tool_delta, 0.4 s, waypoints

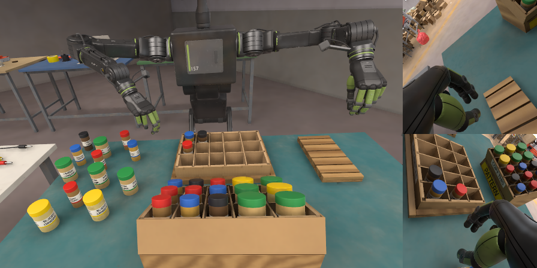R -219 395 724, 2 100 -1, 74 -2 -67, 37, tips 14 21 125, 24 74 126, 6 73 125, -9 40 65, -22 39 59. L 438 312 617, -1 100 0, 5 0 100, 15, tips 15 -32 124, 24 -62 126, 7 -62 125, -10 -41 66, -21 -39 59. Base. Camera 1317, -4 51 86, 100 7 0

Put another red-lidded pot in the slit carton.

R457370509503501461499t500500500i500500500m500500500r500500500l500500500 L500500500500500500499t500500500i500499500m501500499r500500499l501500500 B500500500
